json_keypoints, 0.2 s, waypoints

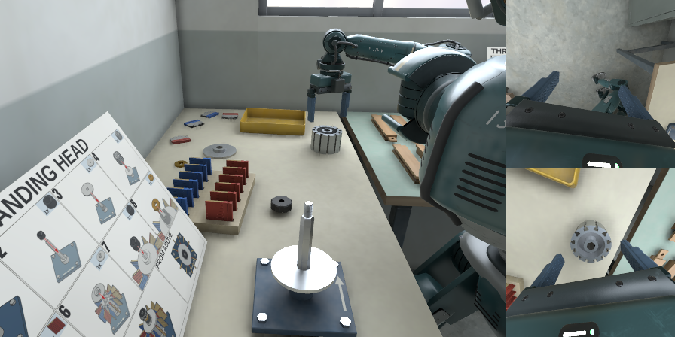R 128 -564 107, -1 1 -100, -95 -30 0, 105. L -4 561 175, -1 0 -100, 84 -54 -1, 110. Base. Camera 472 428 449, -11 -88 -45, -99 12 0
{"right": {"points": [128.3, -565.0, 226.7, 187.1, -545.3, 106.5, 67.9, -583.0, 107.0]}, "left": {"points": [-2.4, 560.6, 294.7, 51.2, 526.1, 174.1, -58.3, 596.1, 175.4]}, "base": [0.0, 0.0, 0.000]}

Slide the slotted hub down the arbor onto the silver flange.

{"right": {"points": [127.9, -563.1, 213.7, 186.5, -543.4, 93.4, 67.3, -580.9, 94.1]}, "left": {"points": [-2.3, 560.8, 294.8, 51.3, 526.3, 174.2, -58.2, 596.3, 175.4]}, "base": [-0.1, 0.0, 0.000]}
